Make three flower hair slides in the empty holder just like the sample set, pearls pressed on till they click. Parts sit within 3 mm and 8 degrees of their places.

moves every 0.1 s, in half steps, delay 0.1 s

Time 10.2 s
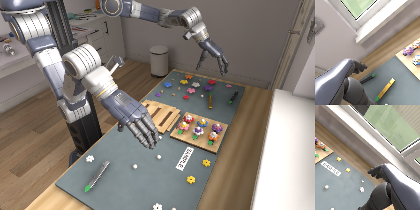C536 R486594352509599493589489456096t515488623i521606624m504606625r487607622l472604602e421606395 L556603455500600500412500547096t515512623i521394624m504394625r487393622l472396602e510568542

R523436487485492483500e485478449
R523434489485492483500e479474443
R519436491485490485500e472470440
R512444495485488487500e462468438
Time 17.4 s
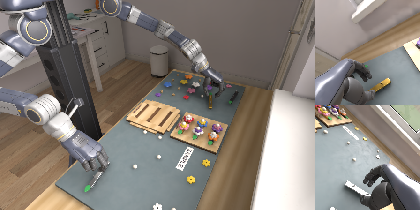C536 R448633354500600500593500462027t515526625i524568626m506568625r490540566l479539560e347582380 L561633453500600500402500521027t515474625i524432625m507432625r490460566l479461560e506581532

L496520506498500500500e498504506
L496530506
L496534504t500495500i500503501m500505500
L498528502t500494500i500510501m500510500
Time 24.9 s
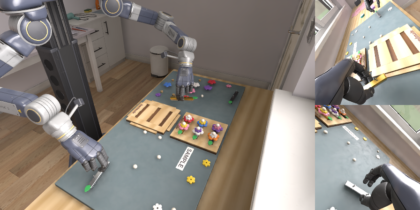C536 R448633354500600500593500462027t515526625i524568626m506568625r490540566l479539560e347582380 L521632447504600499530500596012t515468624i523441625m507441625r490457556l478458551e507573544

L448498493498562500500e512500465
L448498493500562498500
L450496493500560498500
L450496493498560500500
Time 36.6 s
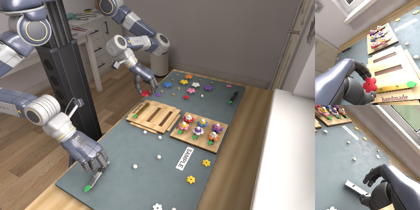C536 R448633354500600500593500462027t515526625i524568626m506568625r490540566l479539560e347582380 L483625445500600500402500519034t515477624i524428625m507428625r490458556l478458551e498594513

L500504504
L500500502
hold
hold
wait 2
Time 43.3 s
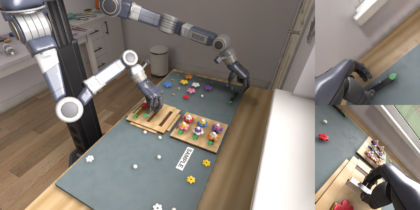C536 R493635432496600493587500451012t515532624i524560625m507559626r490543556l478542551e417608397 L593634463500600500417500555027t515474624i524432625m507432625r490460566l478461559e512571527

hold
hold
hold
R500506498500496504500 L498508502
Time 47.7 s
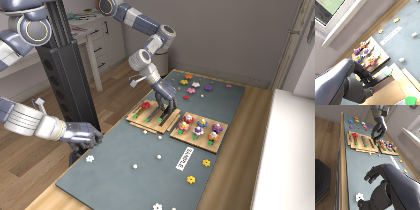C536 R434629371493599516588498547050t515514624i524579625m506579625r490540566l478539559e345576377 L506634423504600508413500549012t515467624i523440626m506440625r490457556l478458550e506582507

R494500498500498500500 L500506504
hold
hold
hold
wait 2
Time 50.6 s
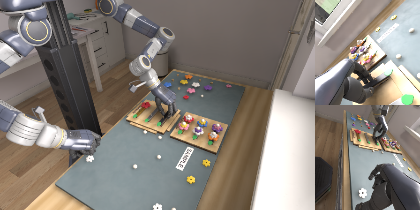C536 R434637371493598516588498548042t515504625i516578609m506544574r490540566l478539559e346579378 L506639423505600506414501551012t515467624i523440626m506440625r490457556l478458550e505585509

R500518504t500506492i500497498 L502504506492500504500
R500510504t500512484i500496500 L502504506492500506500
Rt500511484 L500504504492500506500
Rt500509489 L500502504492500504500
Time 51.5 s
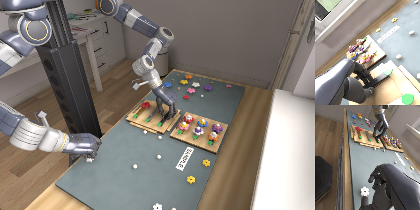C536 R434640371493598516588498548021t516520607i517569607m506544574r490540566l478539559e347580379 L506640424501600498414502550012t515467624i523440626m506440625r490457556l478458550e504586515

R502514498500498502500 L500500502t500501500i500499500m500499500
R504524498t501502500i500501500 Lt500502500i500498500m500498500
R504530500t500500501 L500498502t500503500i500497500m500497500
R502530500t501508500i501491500 L500486502t500504500i500496500m500496500
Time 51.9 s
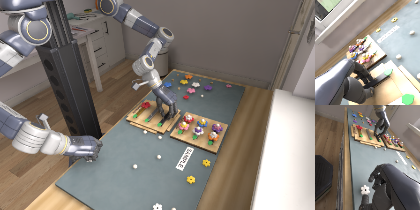C536 R435644370492598516588499548020t517523606i517571607m506544575r490540566l478539559e349582378 L506641424501600498414502550015t515469624i523438626m506438625r490457556l478458550e504586515

R500522502t500504500i500499500m500500499r500500499 L500470504t500501500i500498500m500498500r500501502l500501501
R500512502t500504499i500497499m500500497r500500498l501500499 L499458518t500508500i500492500m500492500r500502504l500501503
R498504502t500504500i500495500m500500499r500500499l500500501 L501454544t500514500i500486500m500486500r500503505l501502506e514482535
Rt500506501i500496501m500500501r500500501 L504460570502500500500t501513500r500501506l500501504e510484563
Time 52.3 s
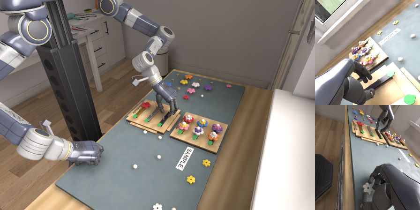C536 R435648370492598516588499548013t518528605i517567607m506544573r490540565l479539559e350583379 L506634426501600498414502550027t514474624i523432626m506432625r490458558l478459552e506583518

Rt500501501i501496501r500500501 L506472593e501488586
Rt499499500i500499499m500500501l501500500 L506482603r500500502l500500502e490490604
Rt500501498i501496497m500500498r500500497l501500498 L506486607r500500502e481486609
R500492502t500502498m500500497 L506490607r500500502e471480612
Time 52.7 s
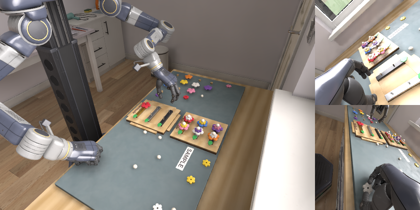C536 R435648370492598516588499548011t517528606i518564608m506543574r490540566l479539560e350583379 L508628446501600498414502551048t515485624i523422626m506422626r490459563l478460556e504581540

R500474504t500504499i500495499m500500497r500500497l501500497 L506496607r500500502l501500502e461474614
R511458519500504498500t500504499i501495499m500500497r500500497 L506498607502500500500r500500502e451466613
R526450542500508498500t500503499i501496499m500500497r500500497l500500498 L505500609504500500500e443456611
R540452563498512500500t500502499i501497499m500500497r500500497l500500498 L507502609l500501501
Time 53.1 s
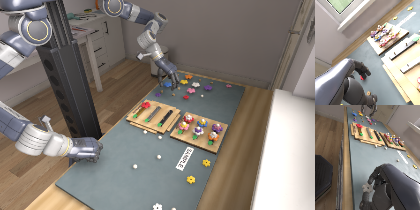C536 R437642373493598516589499546010t518529606i518564608m506544570r490540562l479540557e348581379 L509627469501600499414502551048t515485624i523422626m506422626r490459566l479460559e493573565

R549460579500514500500m500500497r500501498l500500498e507496490 L508508607502500502500
R555468585500516500500t500501499l500501498 L506514597
R557474588500516500500l500501499 L505518582
R559478590500518498500 L503524556
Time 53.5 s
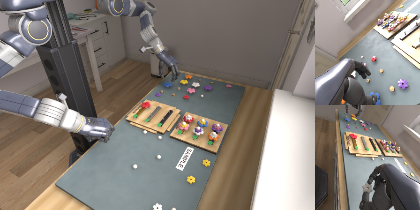C536 R448634390494599516593500537010t518529606i518564608m506544567r491541560l479540554e352582376 L510629491500600499414501551048t515485624i523422626m506422626r490459566l478461559e475562583

R557482590502518500500 L500528526
R557482588502518500500m500500501l500500501 L500522506
R557484588500518500500
R557486590500518498500
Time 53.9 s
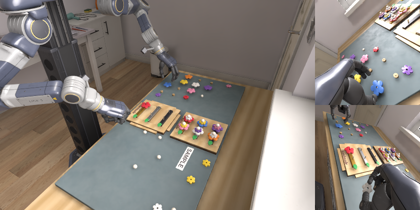C536 R461630410496598517597500524010t518529606i518564608m506544567r490541560l478540554e365591374 L510634496500600500414500551048t515485624i523422626m506422626r490459566l478461559e472563585

R557488590500518498500
R557492588500518500500
R559494588500518500500
R555496581498518498500
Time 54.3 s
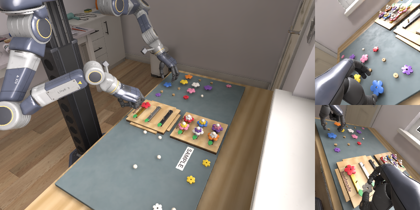C536 R474628430498598518599499512010t518529606i518564608m506544568r490541560l478540555e387605383 L510634496500600500414500551048t515485624i523422626m506422626r490459566l478461559e472563585

R546500573498514498500
R529510550500510500500t500502499
R513520525i500496498m500500499r499501499l500500499
R504518508500502498500t499503498m500501498l500500498
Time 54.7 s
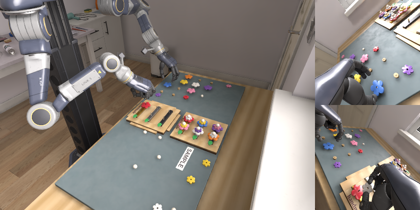C536 R483629443500599517600500502010t518529606i518564608m506544568r490541560l478540555e397610391 L511634496500600500414500551048t515485624i523422626m506422626r490459566l478461559e472563585

Rr500501498
Rt500503498 L498500500
hold
Rm500500499l501501499
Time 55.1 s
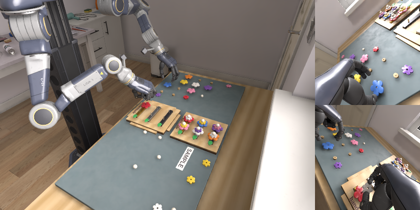C536 R483631444501598517600499501011t518529606i517565608m506545566r490542558l478540553e397611392 L510634496500600500414500551048t515485624i523422626m506422626r490459566l478461559e471563585

hold
Ri501495498m500500499r499501499
Rm500500499
hold
R496500496m500500499 L496498498
Rr500500499l500500499
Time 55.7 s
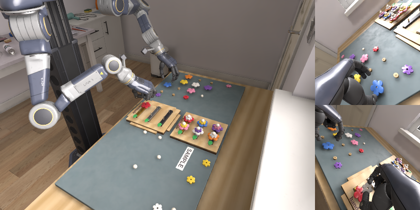C536 R483631443501599517600499502011t518529606i518565608m506545564r490543557l479541552e397611392 L510634496500600500414500551048t515485624i523422626m506422626r490459566l478461559e471563585

hold
hold
R498512502502504500500 L496510498
R496524506504506500500 L496522498
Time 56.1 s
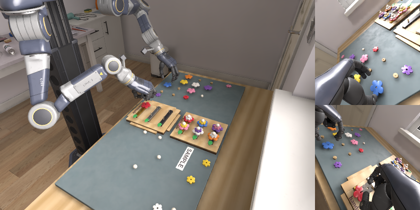C536 R483632443501598518600499500011t518529606i518565608m506545564r490543556l478541551e396611392 L510635496500600500414500551048t515485624i523422626m506422626r490459566l478461559e471564585

R496528504 L496530498500498500500e500520494
R496524502 L496532500t500496500i500505500m500505500e498520492
R498516500 L498528500t500490500i500506500
R498510500 L498520500t500495500m500505500
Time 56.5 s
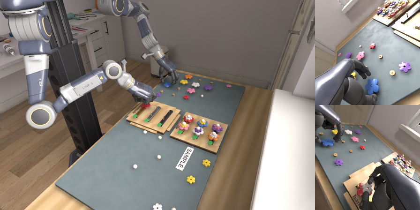C536 R483637444501598519600499499011t518529606i518565608m506545564r490543556l478541551e393611393 L510642495500600500413500550041t515482624i523425626m506425626r490459566l478461559e471569583

R498508498 L498510500t500496500i500506500m500506500
R498506498 L498502500i500502500m500501500
Lt500494499i500503499m500502499r500500499l501500499
Lt500490498i500503499m500502499r500500497l501500497
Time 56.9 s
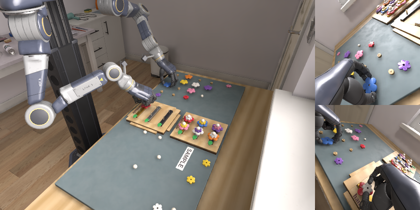C536 R483639444501598519600499499011t518529606i518565608m506545564r490543556l478541551e392611393 L510643495500600500413500550036t515479625i524428626m506428625r490459566l479461559e470570583

Lt500491498
Lt501491498i499505499m500504499r500500497
R498500500 Lr500500497l501499497
R498504500 Lt501492499
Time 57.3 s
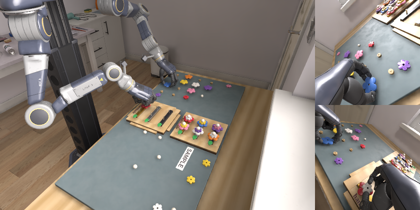C536 R483639444501598519600499499011t518529606i518565608m506545564r490543556l478541551e392611393 L510643496500600500413500550034t515477624i524428625m506428625r490460562l479461556e470570583

R498508500 Lr500500497
R498508500 Lm500504499r500500497l500500498
R498506500i501496498m500500499
Rt500501500i500499500 Lr500499497l500500498
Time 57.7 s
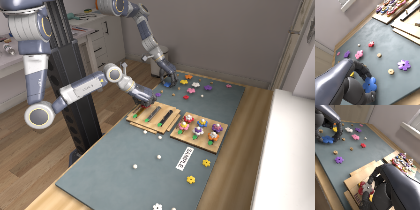C536 R483641444501598519600499499011t518529606i518565608m506545564r490543556l478541551e392611393 L510643495500600500413500550034t515478624i524429625m506428625r490460559l479460553e470570583

Rt500499500i500501500m500500501 L498498500
Rt500497500i500502500m500500501 L498490500
R498496500t500496501i500504500 L498480498r499499499l500499499
R498480500t499496500i499504500m500500501r500500501l500500501 L496470494
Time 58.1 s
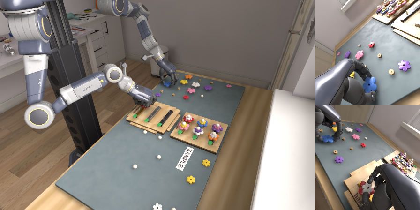C536 R483640444501598519600499499014t518526606i518567608m506545564r490543556l478541551e392611393 L510641495500600500413500550034t515478624i524429625m506429625r490459557l479460552e471569583

R500466494t499497500i499504500m500499505r500499502 L495464488500498500500
R516468471500504500500t499498499m500500506r500498506l501498505 L492460473500496500500r500499499l500499500
R535480444500506500500m500500506r500499504l500499503 L488462459500494500500
R549488427500508500500t500499500m500500505l501497504 L487466447500492500500
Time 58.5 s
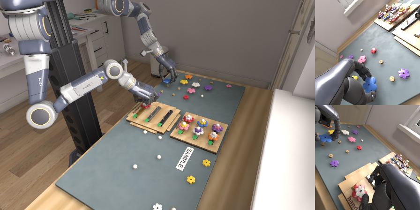C536 R487635438501598519600500497019t517523606i517570608m506544570r490541561l478540555e395611392 L509633490500600499412500548034t515478624i524429625m506429625r490458556l478459551e475570581

R555490415500508500500m500499504r500500502l501498503 L486470439500490500500
R557492413500510500500l501499503e535472458 L484474437500488500500e556552429
R557494413500510498500r500500502e535468458 L482476435500488498500
R557496413498510498500m500500501r500500502 L482480435500490498500
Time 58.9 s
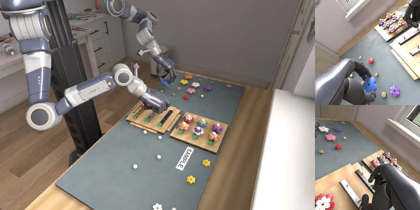C536 R500633419502598519599500490019t517523606i517571608m506543574r490541563l479538558e403605383 L506627476500600500408500540034t515478624i524429625m506429625r490457556l478458551e487581566

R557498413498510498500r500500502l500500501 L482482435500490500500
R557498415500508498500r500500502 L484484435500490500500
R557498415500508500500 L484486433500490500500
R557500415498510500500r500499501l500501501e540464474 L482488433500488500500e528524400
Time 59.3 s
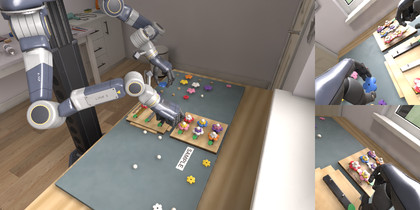C536 R513633400503598518599500483019t517523606i517571608m506543574r490541565l479538559e411598378 L503624462500600500406500533034t515478624i524429625m506429625r490457556l478458551e494591545

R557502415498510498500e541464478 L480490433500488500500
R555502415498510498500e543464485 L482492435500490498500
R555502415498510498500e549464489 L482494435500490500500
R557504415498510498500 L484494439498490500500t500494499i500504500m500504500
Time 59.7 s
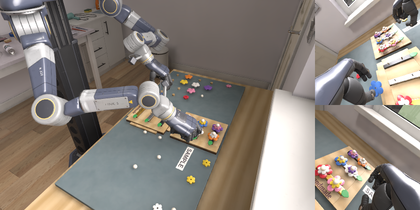C536 R526634381505598517597500476019t517523606i517571608m506543574r490540566l478539560e420590374 L499622447500600501403500524024t516471623i523433625m506432624r490457556l478458551e498593524

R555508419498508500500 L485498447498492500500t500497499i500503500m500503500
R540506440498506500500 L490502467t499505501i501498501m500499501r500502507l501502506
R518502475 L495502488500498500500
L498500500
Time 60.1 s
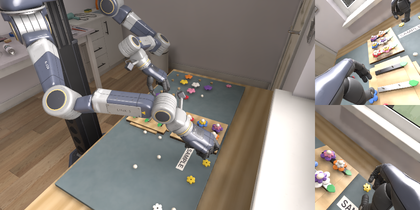C536 R536635369505598517596500472019t517523606i517571608m506543574r490540566l478539560e429584374 L497623439500600501402500520025t515473624i524433625m506432625r490459561l479460556e498594514

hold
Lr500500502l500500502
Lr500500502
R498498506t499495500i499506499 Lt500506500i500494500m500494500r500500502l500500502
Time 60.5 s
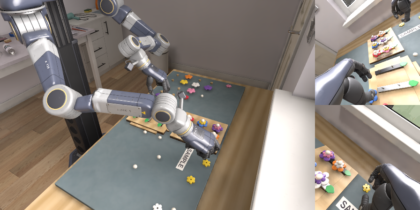C536 R535635369506598516596499472019t517523606i517571608m506543574r490540566l478539560e429585374 L497623439500600500402500520028t515475624i524432625m506432625r490459564l479461558e498594514

R491496517500504500500t499493501i499508499 Lt500510500i500490500m500490500r500500502
R484496531500506500500 L500494502
R477496549500508500500 L500480504
R472496562500512500500 L509470513500504500500
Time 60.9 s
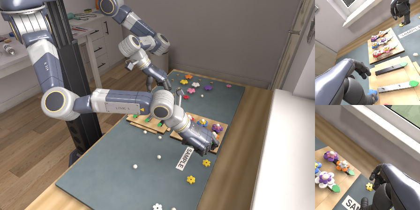C536 R533635375506598516595499468030t516516607i516578607m506543574r490540566l478539560e426588375 L498621439500600500402500520047t515484624i524422626m506422625r490460566l478461559e499593514

R465496574500516500500 L532480536500514500500
R463494584500516500500 L555494557500520500500e506488599
R462494590500516500500 L568504572500526500500e495484622
R462496590500516500500 L574510577500528500500e480482631
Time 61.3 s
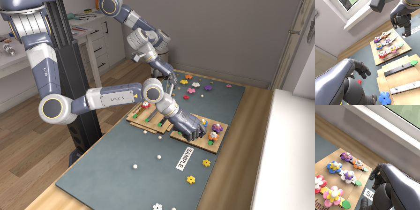C536 R525634392509598515590499457030t516516607i516579607m506543574r490540566l478539560e420595379 L508619450500600500406500534048t515485624i524422626m506422625r490459566l478461559e499591533

R461498588500516502500 L575514577500528500500e468480626
R461496586500518502500 L574514577500528498500e461474614
R461498584500518500500 L574516577500528498500e460470602
R461498586500516500500 L574518575500528500500e461466586
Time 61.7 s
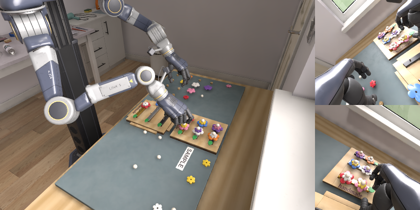C536 R516633411511598514584498445030t516516607i516579607m506543574r490540566l478539560e419602386 L524623467500600500415500553048t515485624i524422626m506422625r490459566l478461559e491585558

R461498586500516500500 L574520575500530500500e468462568
R461498586500516500500 L570520570500528500500e477460553
R461498586500516502500 L562520562500524500500e486466537
R461498584500516502500 L551516551500520500500e493476524
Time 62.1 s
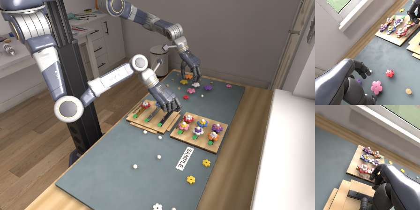C536 R508633430512599512576498435030t516516607i516579607m506543574r490540566l478539560e422605394 L540627482499600500428499569048t515485624i524422626m506422625r490459566l478461559e486577570

R461500582500516500500 L536512536500514498500e495486514
R463500578502516500500 L521506521500510498500e498492506
R468500568502514500500 L507502510e500496502
R475506551500510500500 Le502500500
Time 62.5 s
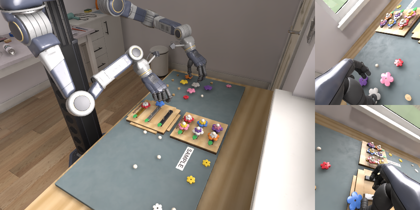C536 R500633447514598511568499426030t516516607i516579607m506543574r490540566l478539560e428606403 L546629488500600500434500575048t515485624i524422626m506422625r490459566l478461559e485574572

R486514527
R494516508
R496510500
hold
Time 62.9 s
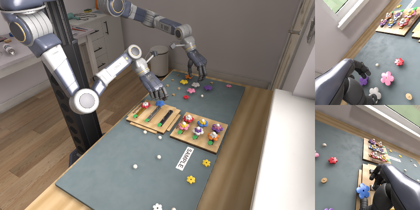C536 R499636451514599510566499425030t516516607i516579607m506543574r490540566l478539560e428607405 L546629488500600500434500575048t515485624i524422626m506422625r490459566l478461559e485575572

hold
R500510496
R500520492500502500500
R498528494
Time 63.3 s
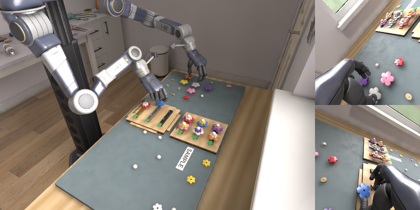C536 R499638450514599510566499425030t516516607i516579607m506543574r490540566l478539560e427607405 L546629488500600500434500575048t515485624i524422626m506422625r490459566l478461559e485575572

R498532498t500502499i500496500e490502497
R498530498t501511499i501489500e492502496
R498520498t500502500i500498500m500500499l501500499
R496510500t500502500i500498500m500501500l501500500
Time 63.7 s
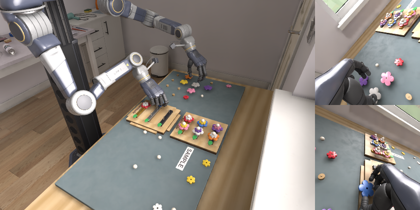C536 R499644450514599510566499425022t516521607i517572608m506543574r490540566l479539560e425608405 L546630488500600500434500575048t515485624i524422626m506422625r490459566l478461559e485575572

Rt500498500i500499500
Rt500502499i501495499m500500498r500501498l500500499
Rt500503499i501494499m500500497r500500497l500500497
Rt500504499m500500497
R498496500m500500497r500500497l501500497
